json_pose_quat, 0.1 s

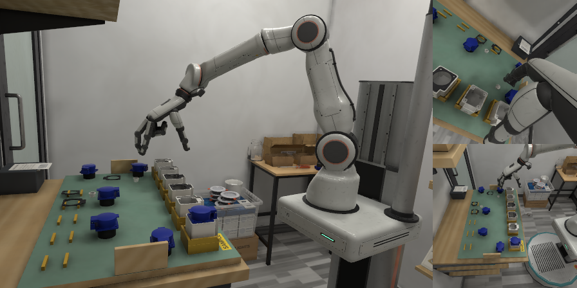R 469 -420 142, -5 1 -100, 98 -20 -6, 136, tips 22 -16 175, 34 144 178, 9 149 178, -14 57 93, -30 56 84. Base. Camera 832 606 380, -48 -85 -19, -87 48 5
{"arm": {"position": [0.469, -0.420, 0.142], "rotation": [0.022, -0.773, -0.634, 0.017], "gripper": 0.136, "thumb": [0.022, -0.016, 0.175], "index": [0.034, 0.144, 0.178], "middle": [0.009, 0.149, 0.178], "ring": [-0.014, 0.057, 0.093], "little": [-0.030, 0.056, 0.084]}, "base": [0.000, 0.000, 0.000]}

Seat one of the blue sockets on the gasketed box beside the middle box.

{"arm": {"position": [0.469, -0.421, 0.142], "index": [0.034, 0.149, 0.177]}, "base": [0.001, -0.045, -0.002]}
